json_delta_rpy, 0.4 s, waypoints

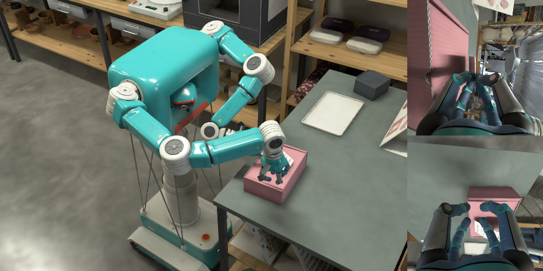R 563 -121 151, 1 19 -98, -76 64 11, 28, tips 0 -21 123, 21 0 123, 0 20 123, -21 0 123. L 458 -3 135, 89 38 -26, -10 71 70, 0, tips 0 6 122, 6 0 122, 0 -5 123, -6 0 124. Base. Camera 1020 -1045 1206, -48 59 -65, 80 59 -6

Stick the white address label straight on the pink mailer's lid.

{"right": {"position": {"x": -14.9, "y": 86.6, "z": -12.6}, "rotation": {"roll": -9.4, "pitch": 0.5, "yaw": 0.0}, "thumb": {"thumb_x": 0.0, "thumb_y": -0.1, "thumb_z": 0.3}, "index": {"index_x": -0.4, "index_y": 0.0, "index_z": 0.2}, "middle": {"middle_x": 0.0, "middle_y": 0.3, "middle_z": 0.1}, "ring": {"ring_x": 0.3, "ring_y": 0.0, "ring_z": 0.2}}, "left": {"position": {"x": 2.7, "y": 1.5, "z": -15.4}, "rotation": {"roll": 2.6, "pitch": 0.4, "yaw": -1.5}, "thumb": {"thumb_x": 0.0, "thumb_y": -19.1, "thumb_z": -13.5}, "index": {"index_x": -30.0, "index_y": -3.0, "index_z": -27.0}, "middle": {"middle_x": -1.0, "middle_y": 34.0, "middle_z": -33.0}, "ring": {"ring_x": 35.0, "ring_y": -2.0, "ring_z": -32.0}}, "base": {"forward": -0.1, "left": 0.0, "turn_left": 0.0}}
